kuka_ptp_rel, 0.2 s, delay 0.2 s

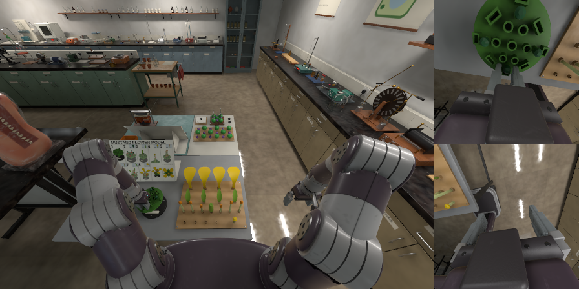R joints 36 9 39 106 0 26 -36, 315 -374 229, 0 0 -100, 0 -100 0, 94. L joints 35 40 26 103 -1 12 -33, 346 388 118, 0 0 -100, 1 -100 0, 24. Torso joints 831. Base. Camera 24 0 898, 71 0 -70, 0 -100 0

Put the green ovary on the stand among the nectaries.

L: PTP_REL {A1 0.02, A2 -0.37, A3 -0.08, A4 0.22, A5 0.02, A6 0.22, A7 -0.05}
